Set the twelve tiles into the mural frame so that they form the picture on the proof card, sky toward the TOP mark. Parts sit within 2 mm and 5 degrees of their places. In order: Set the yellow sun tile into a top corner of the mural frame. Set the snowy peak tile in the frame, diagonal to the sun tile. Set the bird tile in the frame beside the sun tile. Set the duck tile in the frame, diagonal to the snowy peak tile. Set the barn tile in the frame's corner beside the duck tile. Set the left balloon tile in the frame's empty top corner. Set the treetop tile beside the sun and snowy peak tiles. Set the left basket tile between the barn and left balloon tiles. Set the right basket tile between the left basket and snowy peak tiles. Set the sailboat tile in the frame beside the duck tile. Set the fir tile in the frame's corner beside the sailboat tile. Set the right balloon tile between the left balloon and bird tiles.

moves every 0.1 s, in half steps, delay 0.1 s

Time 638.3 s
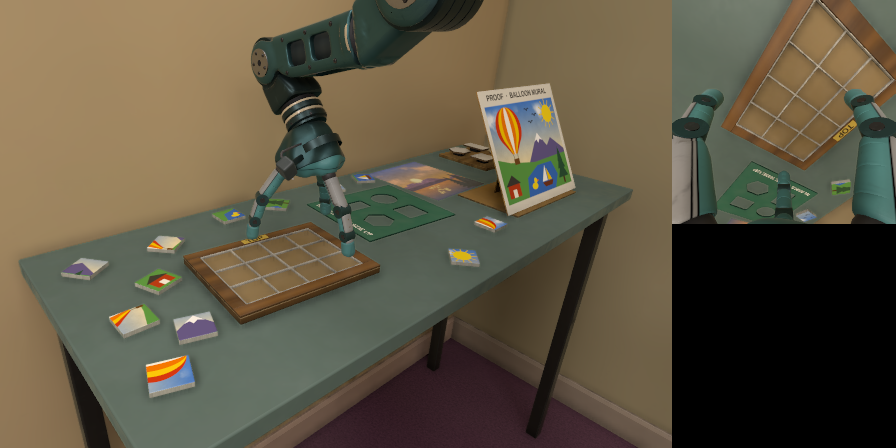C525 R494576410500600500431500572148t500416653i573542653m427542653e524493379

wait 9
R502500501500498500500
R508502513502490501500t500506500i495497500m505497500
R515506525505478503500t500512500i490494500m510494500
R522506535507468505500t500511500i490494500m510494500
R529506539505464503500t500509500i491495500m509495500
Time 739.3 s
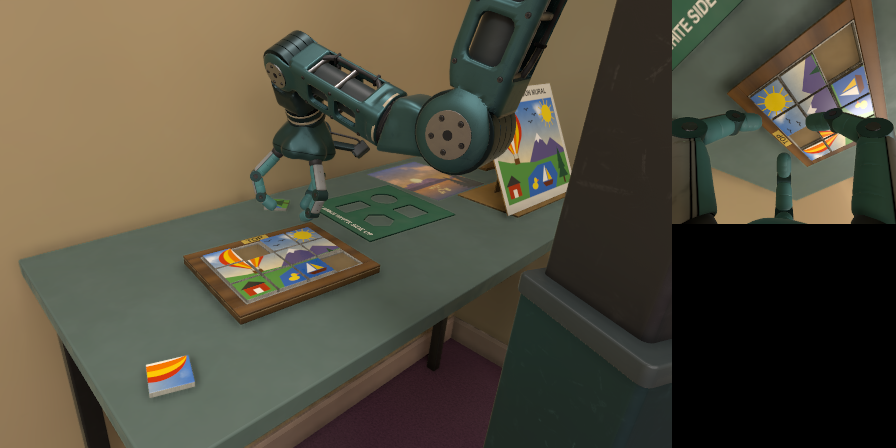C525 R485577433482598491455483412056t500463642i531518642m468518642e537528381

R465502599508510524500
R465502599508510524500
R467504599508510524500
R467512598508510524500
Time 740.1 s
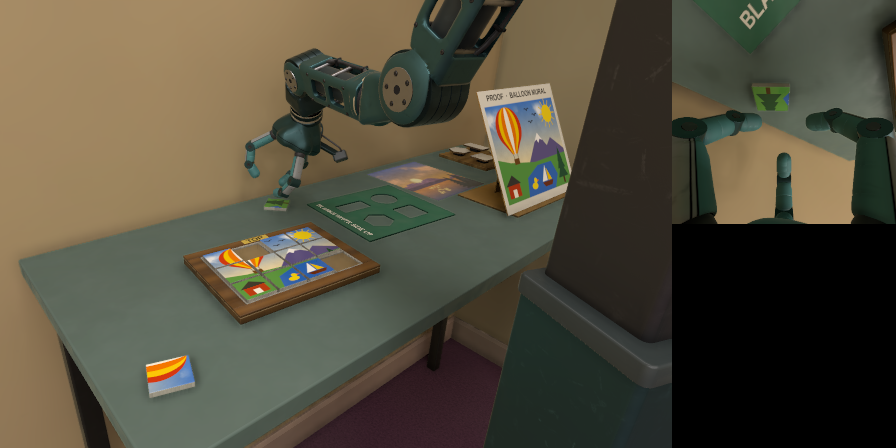C525 R472582471452588502451475416057t500463642i531518642m468518642e529520401

hold
R500502498
hold
hold
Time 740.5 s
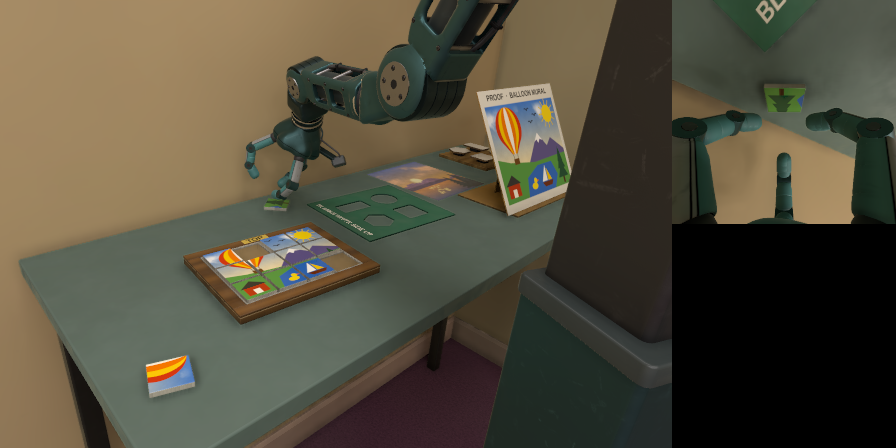C525 R471583472451587504451476416057t500463642i531518642m468518642e529520402

R498516500
R498530500
R500532498500500502500
R500524500
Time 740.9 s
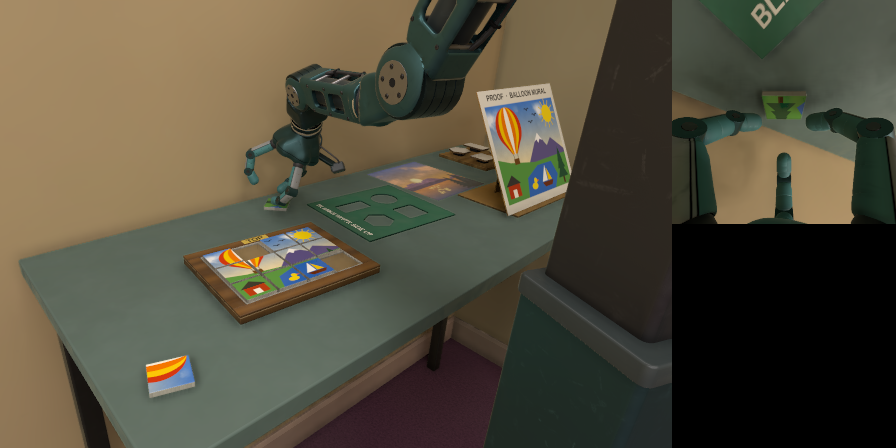C525 R471587472450587503451475416057t500463642i531518642m468518642e528519402

R502516500500500500500
R500510500
hold
hold
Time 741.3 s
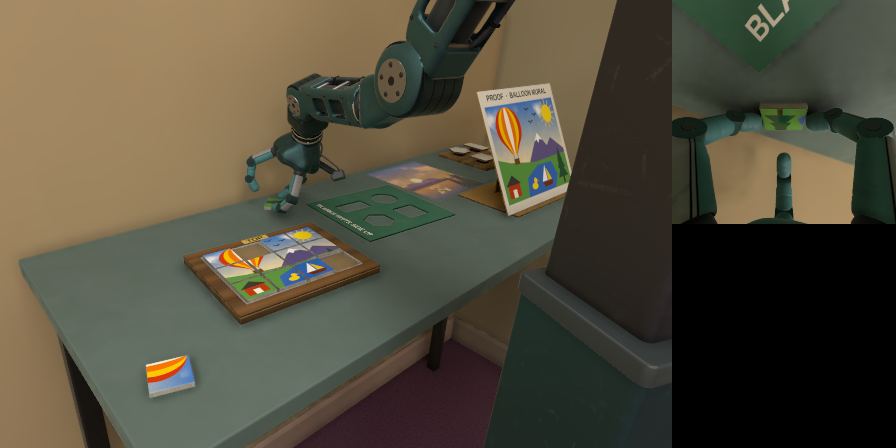C525 R471590472450587503451475416057t500463642i531518642m468518642e528519403

hold
R500500500t500505495i496498495m504497495
R500502500t500505494i496498494
Ri496498495m504498495
Rt500501500i501500500m499500500
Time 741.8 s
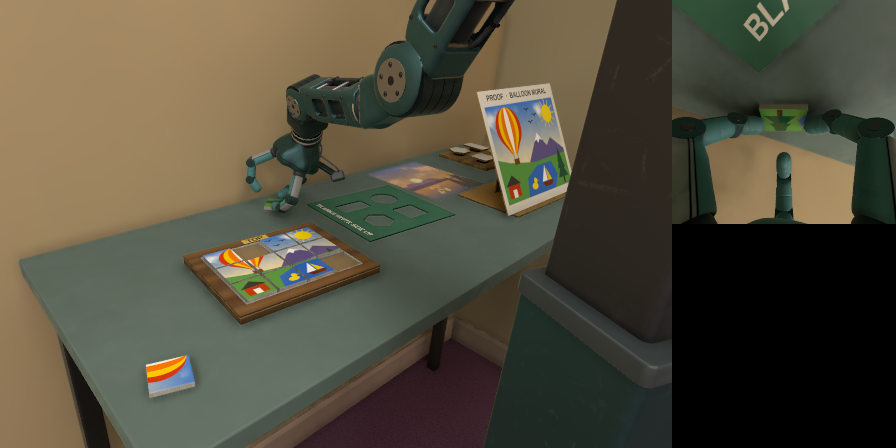C525 R471590472450587503451475416049t500467637i529517638m473516637e528519403

Rt500500503i496498500m502499500
Rt500504502i492495498m506496498
R502494500t500507499i489494495m510494496
R502488500i490494495
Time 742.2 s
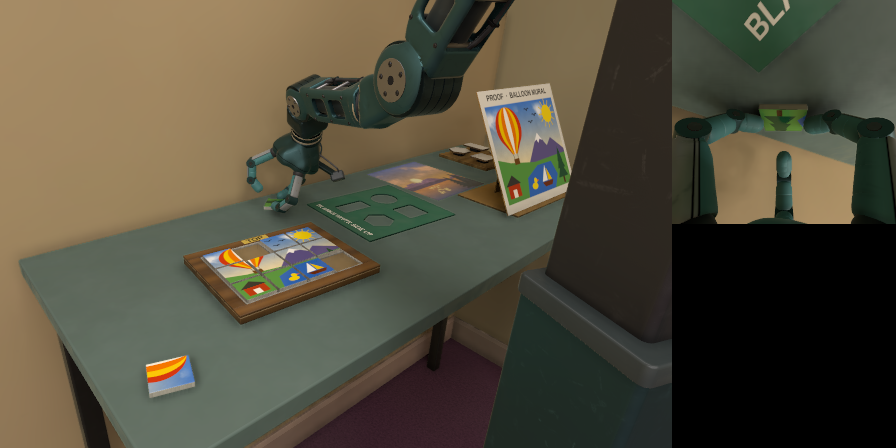C525 R471590472450587503451475416046t500465641i528516638m478513635e528519403

R500478500t500511492i488493493m506496496
R500470498500502500500i489493493
R508464479500510500500
R518460459500518500500
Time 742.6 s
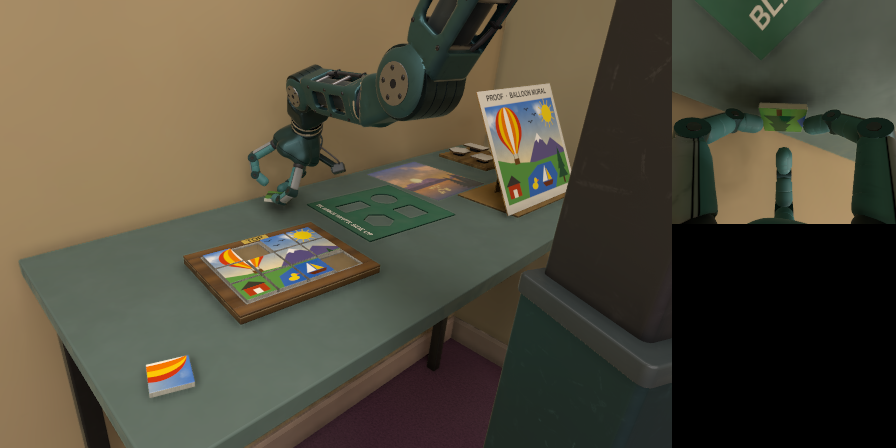C525 R472584471450587505449475418042t500466639i529517638m483510632e530521400

R529460434498528500500
R538464418498534500500
R544476407500538500500
R547490405500538500500
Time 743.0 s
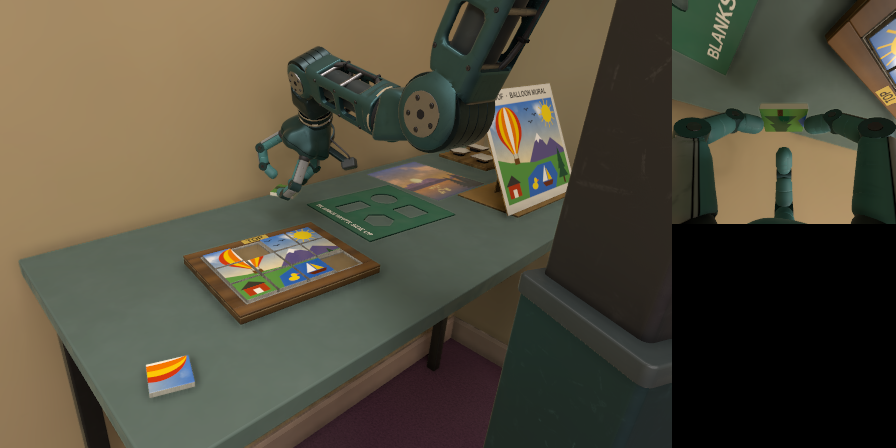C525 R479577455453587516431475431041t500466639i529517638m484510632e538528385

R549498404498540500500
R551502404498540500500
R553504402500538500500
R556506401500538500500
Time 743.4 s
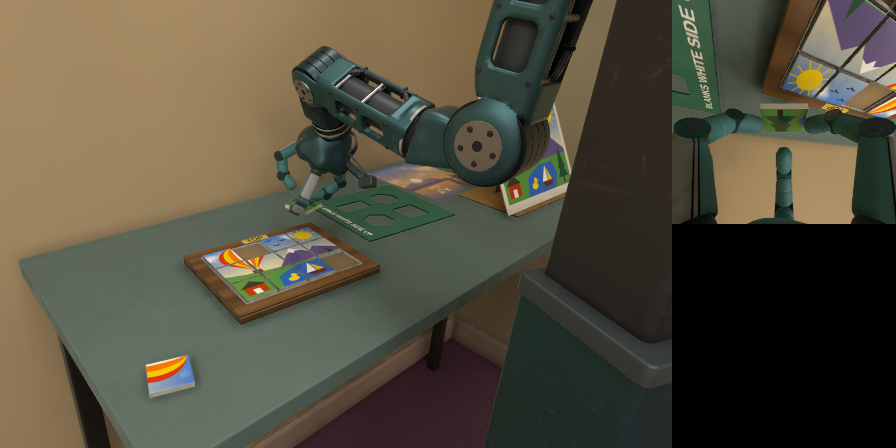C525 R490577436459587529415475453041t500466639i529517638m484510632e550530370

R557512403500536500500
R557518407500536500500
R550524422500530500500
R540522442498522500500
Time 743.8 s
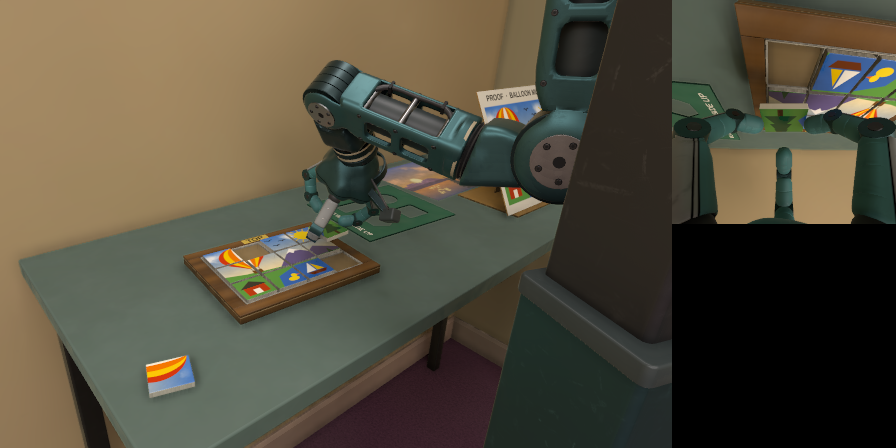C525 R502579417468586539406476476041t500466639i529517638m484510632e563530363

R523516468498512500500
hold
hold
hold
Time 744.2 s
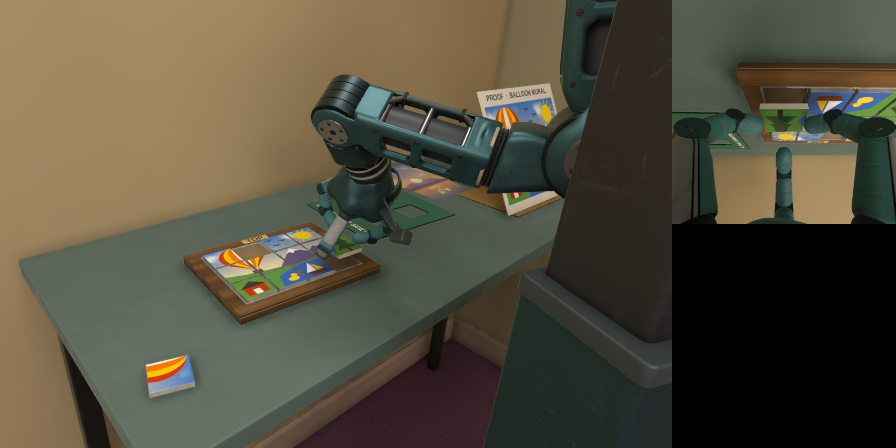C525 R505581413470587540405476481041t500466639i529517638m484509632e566529362

hold
hold
R498512502494500497500
R497524504491500494500
R497524504
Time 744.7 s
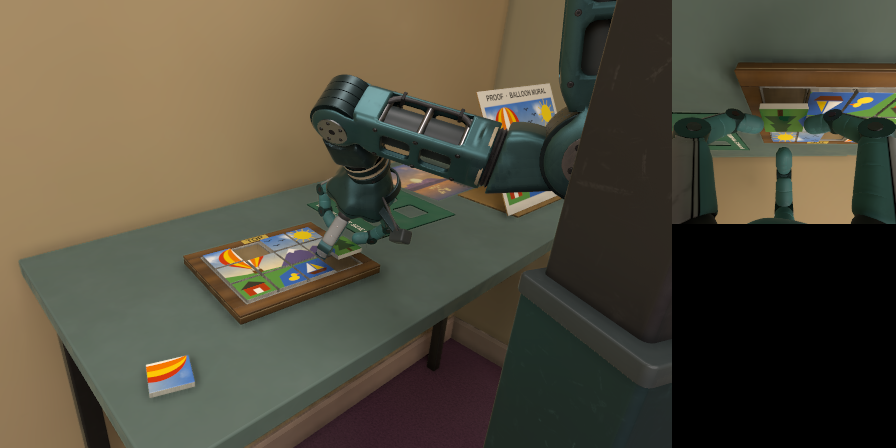C525 R504583414471588538405476482041t500466639i529517638m484509632e564530363

R498518500
R500510500
R500508500
hold
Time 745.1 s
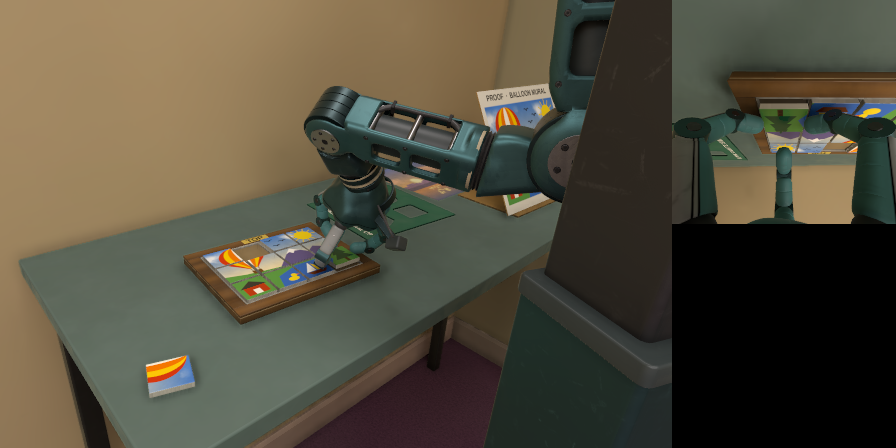C525 R504586414472589536404477482041t500466639i529517638m484509632e564530363

hold
R500500500
hold
Rt500508496i491494496
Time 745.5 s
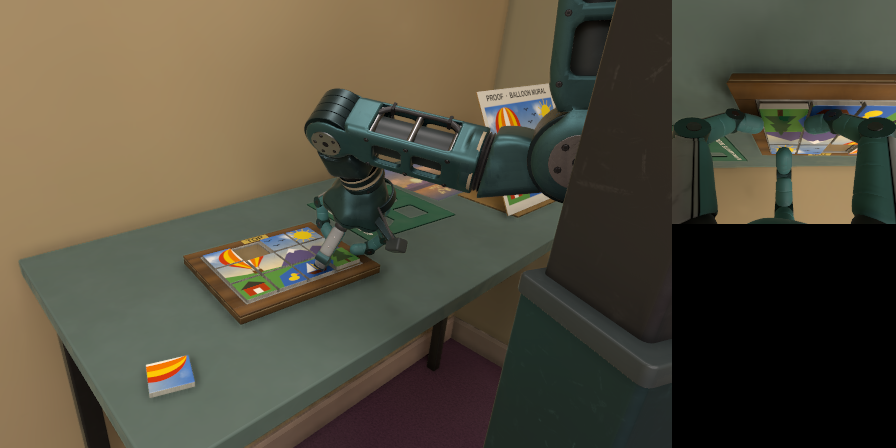C525 R504587414472589536404477482041t500466639i529517638m484509632e564530363

R500496500t500503499i497498499
R500490500t500499501i500500501
R500484500t500498502i501501502m499501500
R498480498500500502500t500498502i502501503m498501500
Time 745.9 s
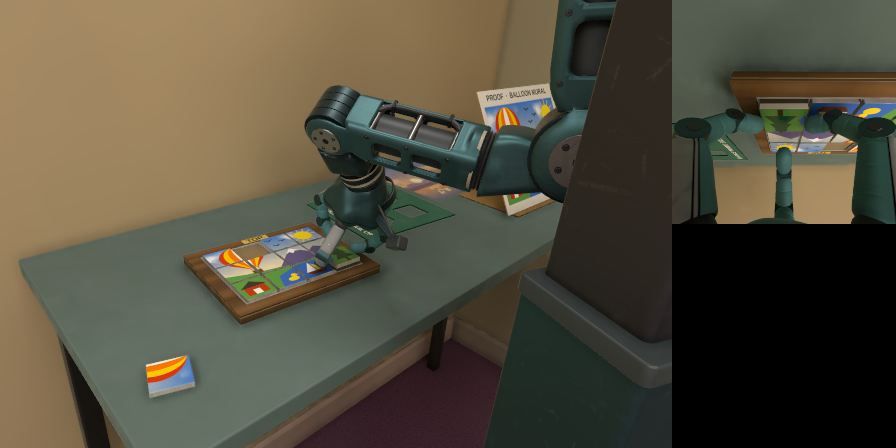C525 R504585414472589536404477482042t500465639i529517639m483510632e564530363

R486476487496502509500t500496505i504502506m491505503
R473472472492506519500t500499502i502501503m488507509
R459472460487508526500i500500501m488507509
R451474450482508529500i499499498
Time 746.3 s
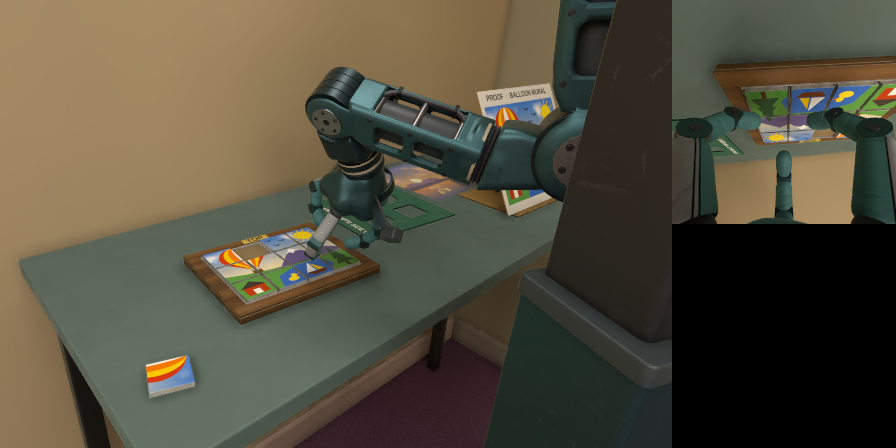C525 R498579407461586532408463488055t500463642i532519643m471517640e565530363

R444482442478510528500m496502503
R441490438477512526500i500500499
R438498431475514524500
R435500424473516521500
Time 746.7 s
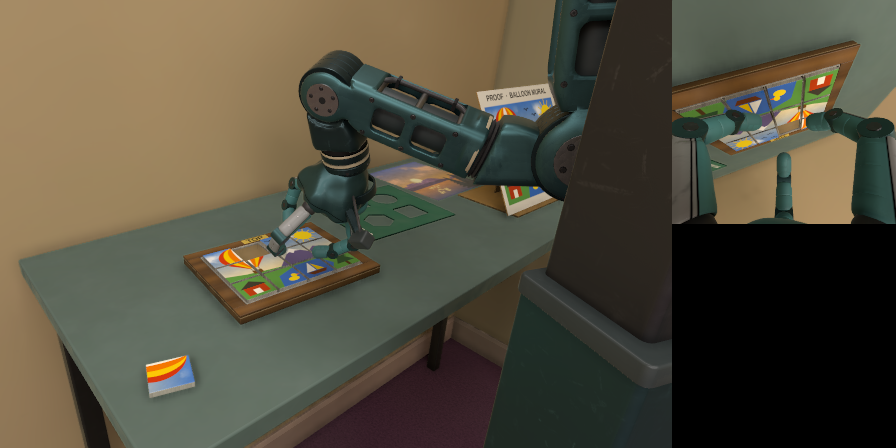C525 R487577396450583524415448501056t500463642i531518642m469518642e563530365

R434500420470516517500
R434500418469516512500
R435500416468518508500
R437500415467518504500
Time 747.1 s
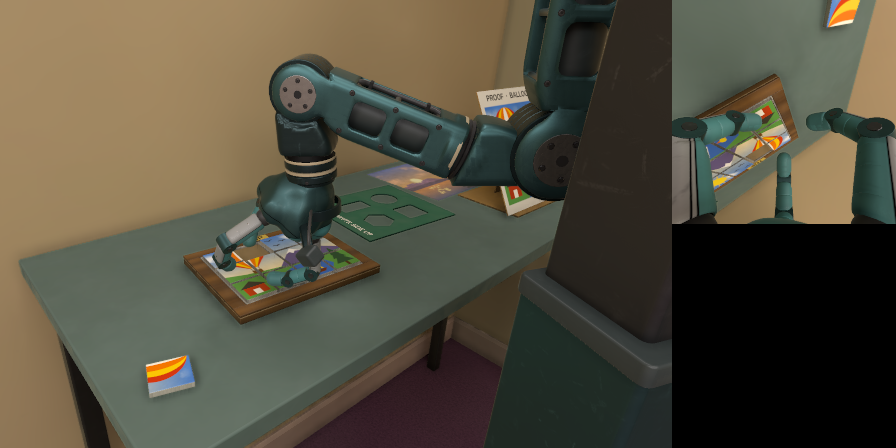C525 R471577376444582513422443526056t500463642i532518642m469518642e556531367

R441500413466518498500
R445500414467516494500
R450502419468514488500
R455506426468514484500
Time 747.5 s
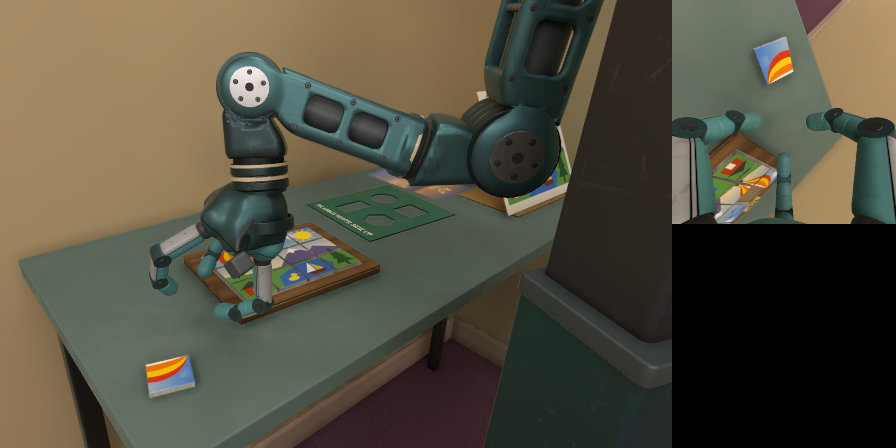C525 R462577361449586501423454545056t500463642i532518642m469518642e543530368

R464514434469512480500
R471524441472510478500
R481526452475506481500
R489522463483504484500
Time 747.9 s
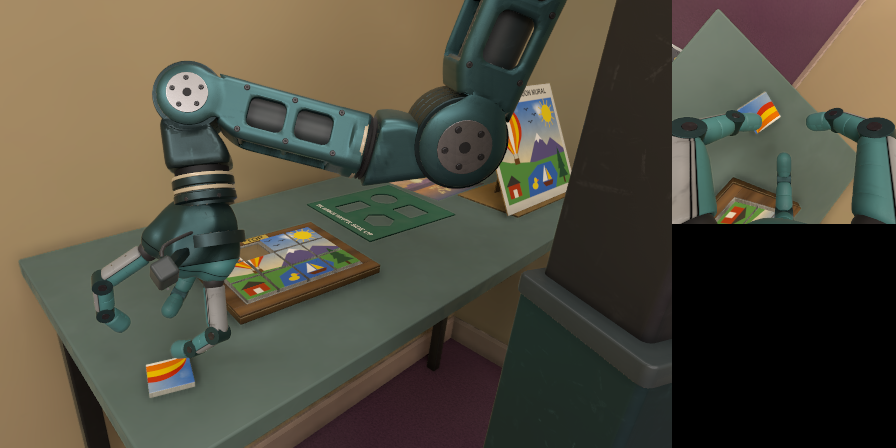C525 R456582348462591488422475558057t500463642i532518642m469518642e530528367

R496514481490502490500
hold
hold
hold
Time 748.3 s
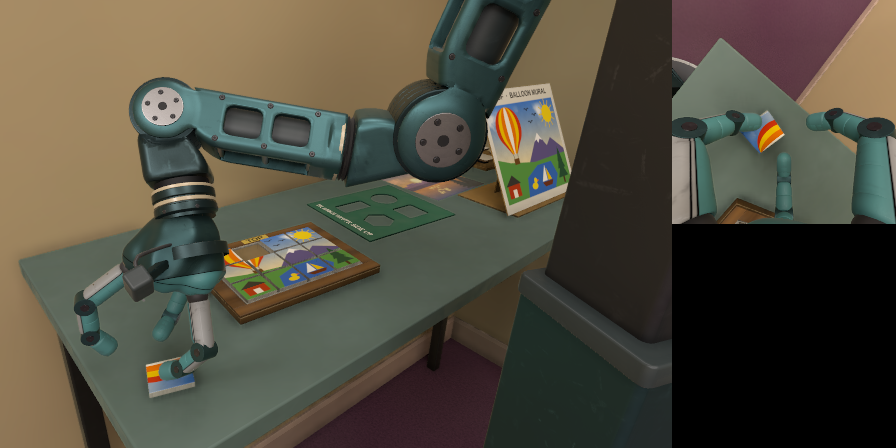C525 R456583345466592484422481559057t500463642i532518642m469518642e527527367

R504516501
R508530502
R508532502
R504524501
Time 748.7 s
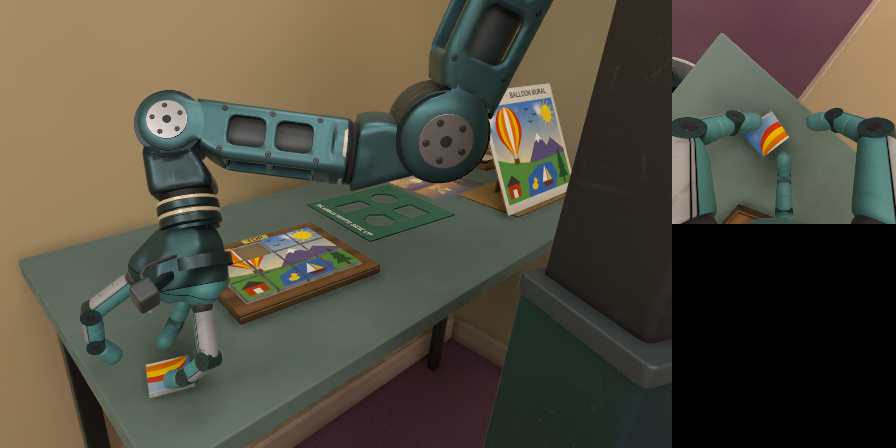C525 R457588345466592484422481559057t500463642i532518642m469518642e528527367

R500516500
R500510500
hold
R500502500
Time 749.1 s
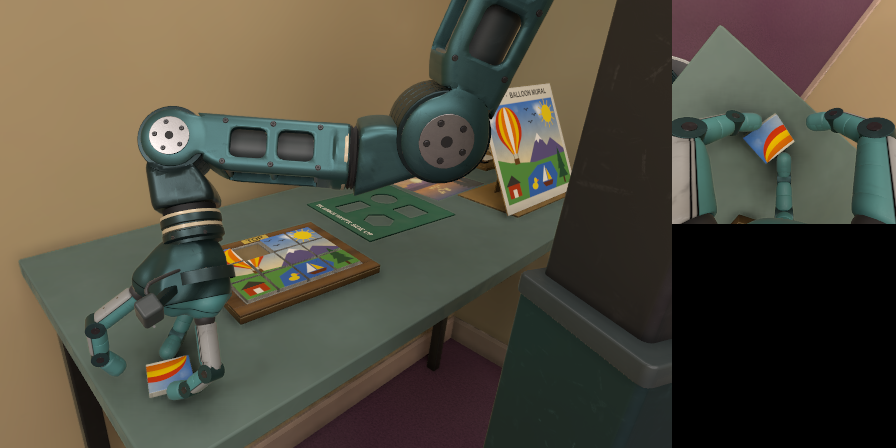C525 R457590345466592484422481559057t500463642i532518642m469518642e528527367

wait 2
R500500500t500502497i497499496m502499496
R500502500t500505494i496497494m504498494
Rt500505495i496497495m504498495
Ri496498498m504498498
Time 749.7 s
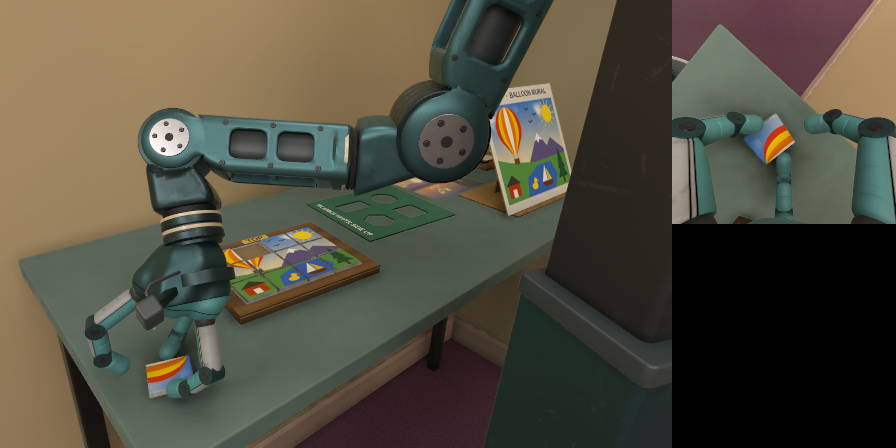C525 R457591345465592484422481559049t500467638i528516637m471517637e528527367

Rt500501502i499499500m502499500
Rt500502503i496498499m506496498
R500494500t500506500i493496496m510494495
R500486500t500508498i492495496m511494495
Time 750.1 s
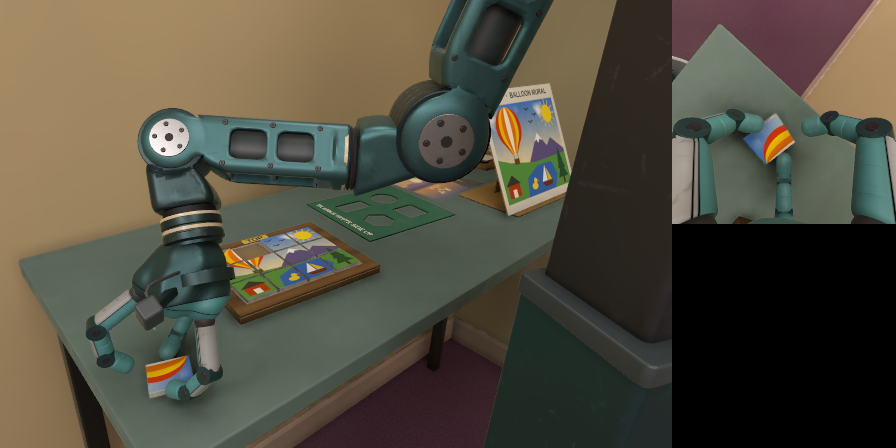C525 R457590345466592484422481559045t500465641i522513634m472516637e528527367

R500478500t500510496i492496496m512493494
R498472502502500502500t500511492
R482462509502494511500
R464454518503486517500
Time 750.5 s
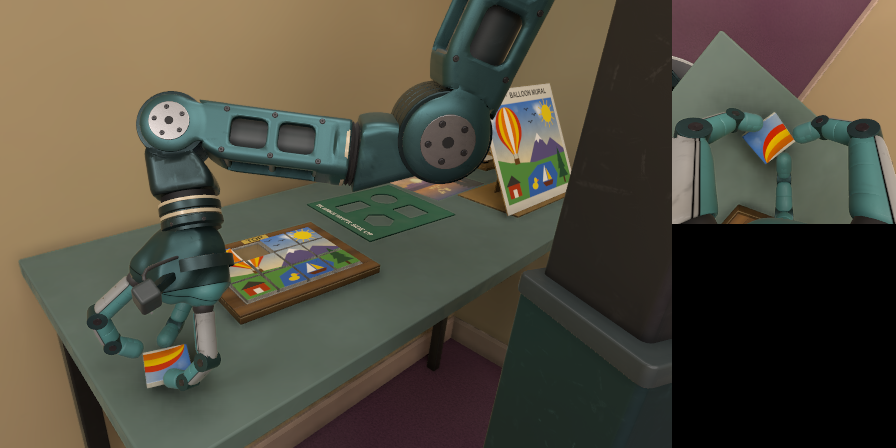C525 R455585346463592484421478558041t500465640i516509632m472516637e529527367

R450452529504478523500
R444456536506472523500
R443470544508468522500
R450488549509466518500
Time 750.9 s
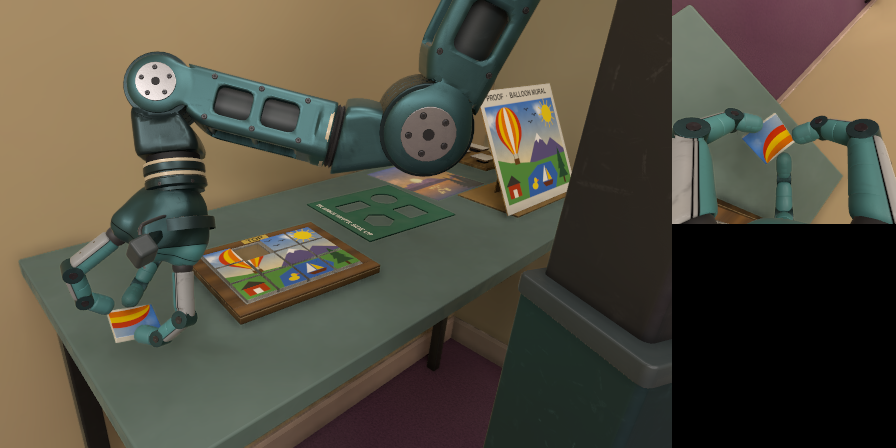C525 R444576353452585479417464542041t500465639i516509632m472516638e522525369

R459502553510464514500
R469508555508462512500
R477508557508460510500
R483504558509460508500
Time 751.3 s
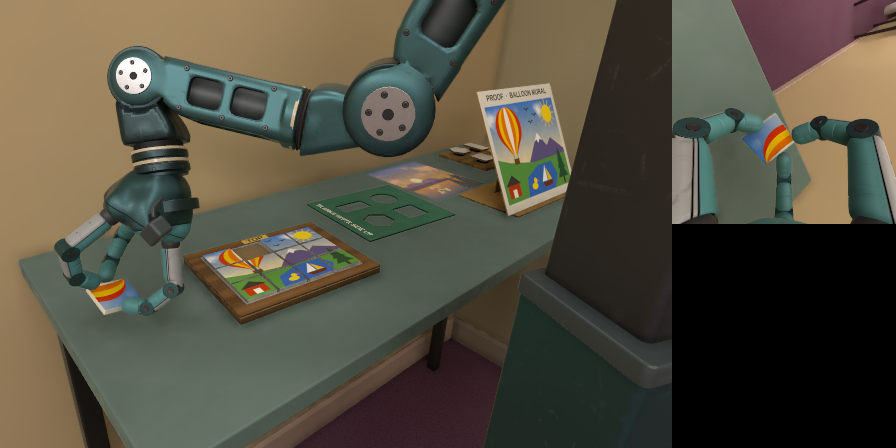C525 R437577364452582470412454516041t500465639i516509632m472516638e515521374

R489500559511460504500
R495498558512462502500m511492494
R501498557510462500500
R507498558510460500500m511492494
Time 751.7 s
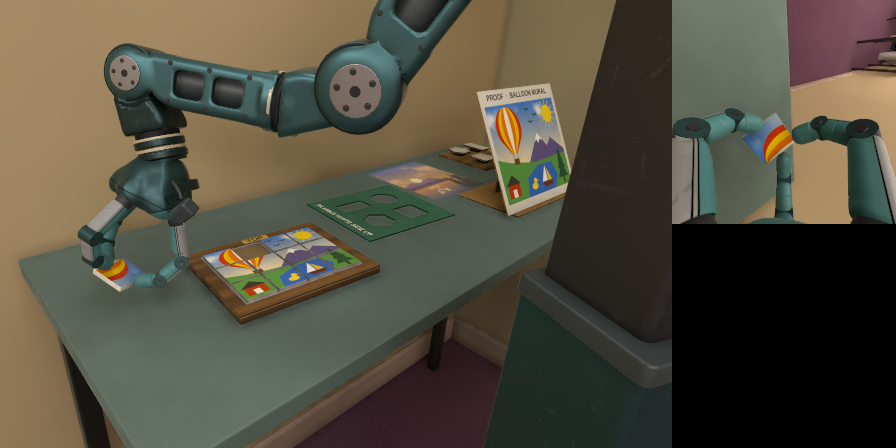C525 R436577376459584464413452488041t500465639i516509632m472516638e508517379

R515498560509460496500m511492494
R522500557509460494500m511492494
R528502554509462494500m511492494
R535502553509462494500m511492494
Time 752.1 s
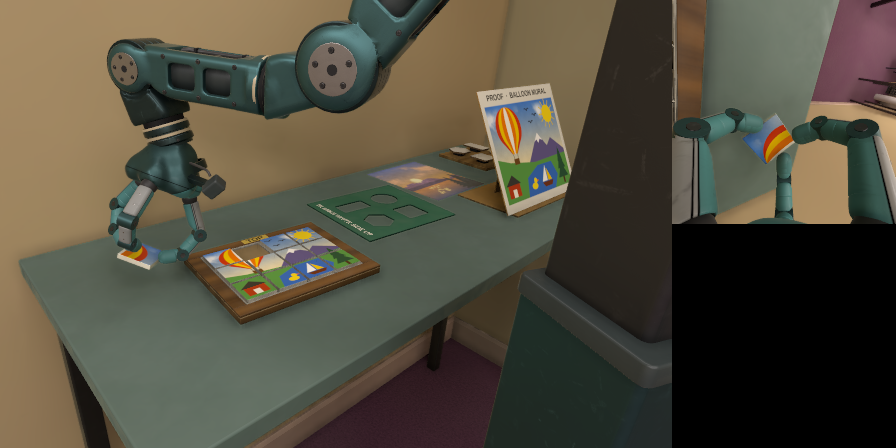C525 R440577388473587459419456461041t500465639i516509631m472516638e504513384

R540498555508460491500m511492494
R543492553508460491500m511492494
R545490551508462489500m511492494
R548492548509462487500m511492494
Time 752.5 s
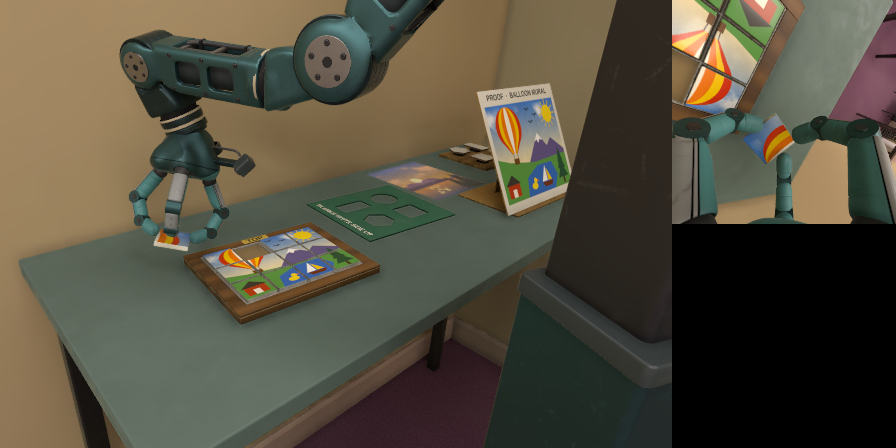C525 R450576399490590458431464438041t500465639i516509631m472516638e504513387

R553496545509462485500m511492494
R557504542509462485500m511492494
R566516537507464483500m511491494
R571524532507464483500m511491494
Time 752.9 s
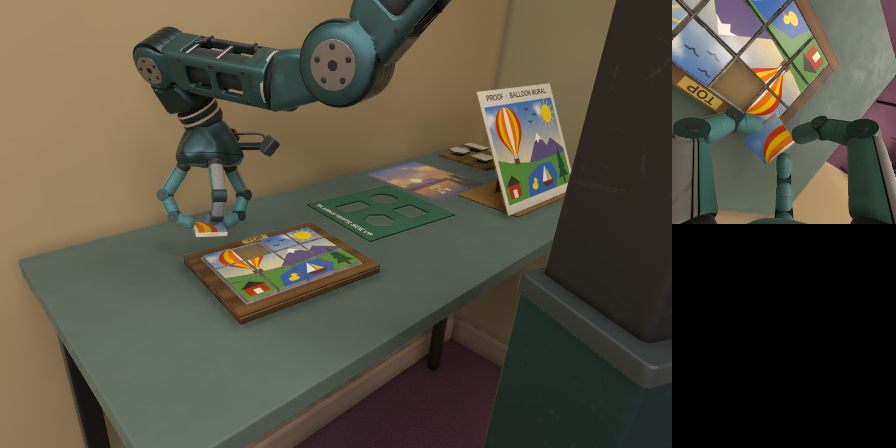C525 R464578409513593464449476418041t500465639i516509631m471516638e507514388

R569528523507468487500m511491494
R556526517504476491500m511491494
R533516508503486494500m511491494
Rm511491494
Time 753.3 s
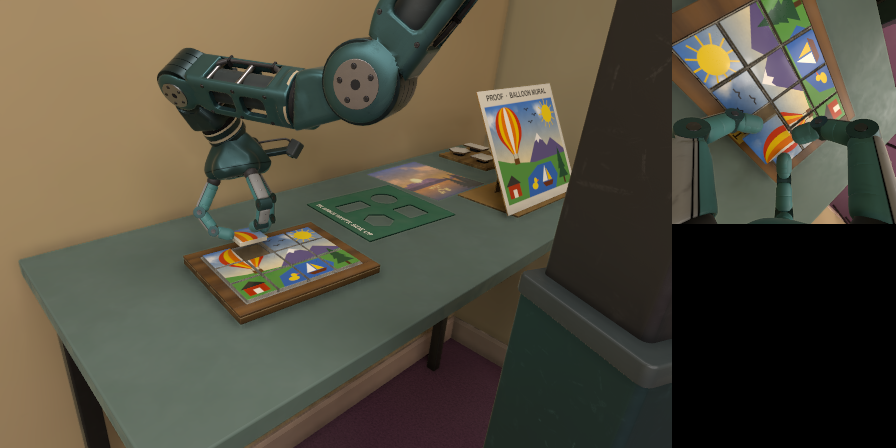C525 R474582412523592470461481410041t500465639i516509631m471517638e513518386

Rm511491494
Rm511491494
R498502500m511491494
R500512498504502501500m511491494
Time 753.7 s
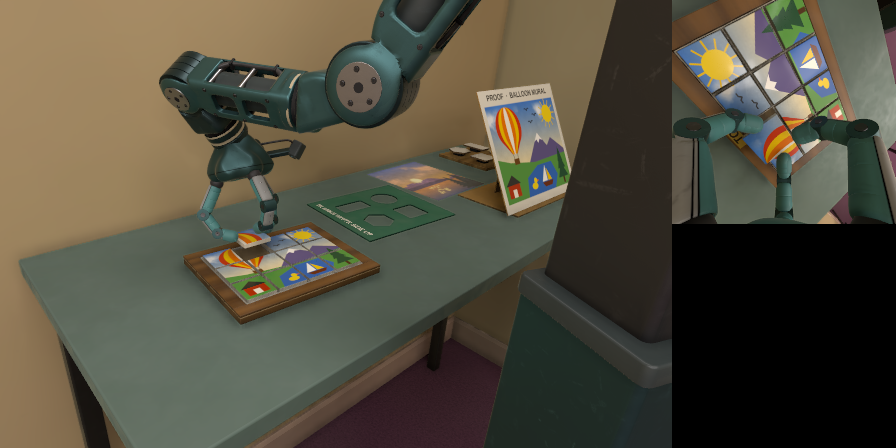C525 R474582412523593470460481410041t500466639i516509631m471517638e513518386

R503520496506504501500i500500501m511491494
R505520497m511491494
R500516498502502500500m511491494
R500512500m511491494
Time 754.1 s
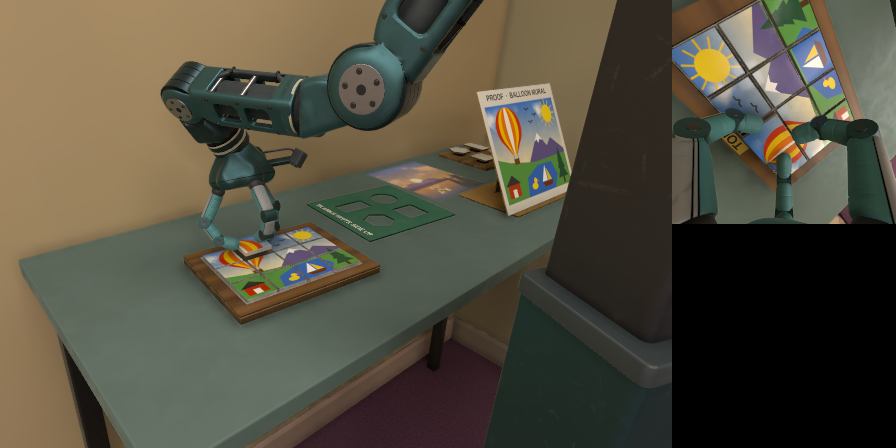C525 R474586411523593472459483410041t500466639i516509632m471517638e513519385

R500508500m511491494
R500504500m511491494
Rm511491494
Rm511491494
